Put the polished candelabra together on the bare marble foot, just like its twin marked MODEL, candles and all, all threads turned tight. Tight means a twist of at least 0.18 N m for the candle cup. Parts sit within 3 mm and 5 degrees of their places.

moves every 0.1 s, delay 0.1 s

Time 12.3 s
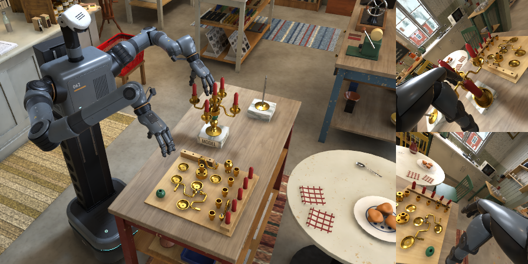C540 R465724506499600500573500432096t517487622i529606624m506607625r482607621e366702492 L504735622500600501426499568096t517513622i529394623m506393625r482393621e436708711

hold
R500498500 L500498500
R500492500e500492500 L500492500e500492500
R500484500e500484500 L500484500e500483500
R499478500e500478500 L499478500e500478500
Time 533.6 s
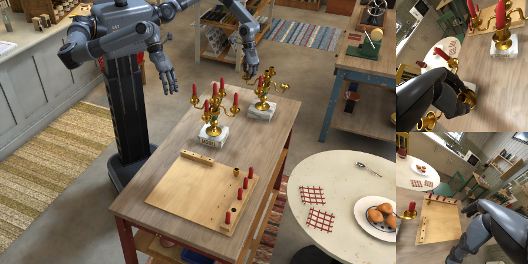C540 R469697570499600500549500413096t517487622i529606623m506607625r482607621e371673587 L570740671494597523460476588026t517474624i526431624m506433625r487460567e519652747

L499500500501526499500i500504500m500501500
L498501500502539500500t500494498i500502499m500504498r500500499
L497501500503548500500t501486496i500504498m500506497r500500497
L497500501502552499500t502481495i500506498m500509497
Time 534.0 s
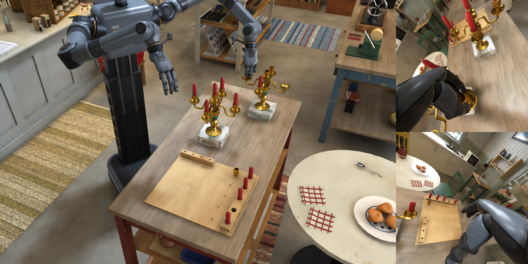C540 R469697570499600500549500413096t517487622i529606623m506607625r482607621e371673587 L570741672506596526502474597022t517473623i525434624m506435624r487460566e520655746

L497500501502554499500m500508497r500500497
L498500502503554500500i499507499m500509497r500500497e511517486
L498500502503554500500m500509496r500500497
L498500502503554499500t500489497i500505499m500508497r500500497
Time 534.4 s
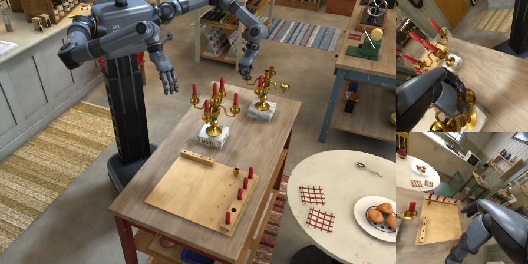C540 R469697570499600500549500413096t517487622i529606623m506607625r482607621e371673587 L569741672526595516571470564020t517471623i525434624m506435625r487460562e524662742

L498500503503554499500r500500497
L499500503503554499500
L500499503503554499500t500489497i500503499m500507497r500499498
L501499503503554499500t500490497m500506497r500499498
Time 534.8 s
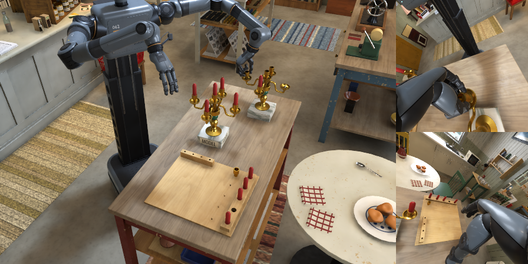C540 R469697570499600500549500413096t517487622i529606623m506607625r482607621e371673587 L569741672533594495594467491020t517472623i525435624m506435625r487460559e528667736

L501499503503554499500
L501500502502554498500r500499499
L501500502502554498500t501488497
L502499502502554499500t501487497i500504499m500507498r500499499
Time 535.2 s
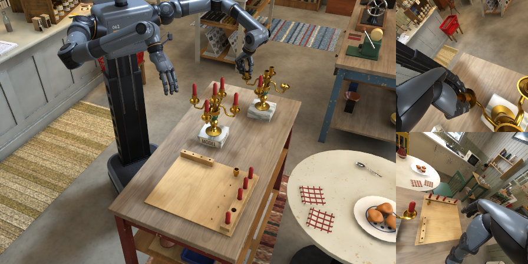C540 R469697570499600500549500413096t517487622i529606623m506607625r482607621e371673587 L569741672522594475556467424021t517472623i525435624m506435624r487458557e528668734

L502499501503554499500t501486496r500499499
L502499500502554498500i500505499
L502499500502554499500m500507497
L502499499502554499500i500504499
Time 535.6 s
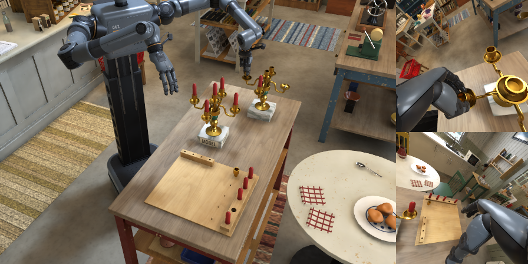C540 R469697570499600500549500413096t517487622i529606623m506607625r482607621e371673587 L570741672500595470481470406020t517471623i525435624m506435624r486457556e527664737

L502500498502554499500t500488497i500505499
L501500498502554499500
L501499497502554500500
L501500497502554500500
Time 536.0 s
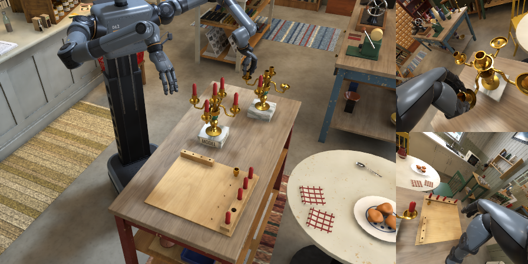C540 R469697570499600500549500413096t517487622i529606623m506607625r482607621e371673587 L570741672482597483417475450020t517471623i525434624m506435624r486457556e523658742

L500500497501553500500
L499500498501551499500
L499500498501547499500t500489497i500504499
L499500498502540500500
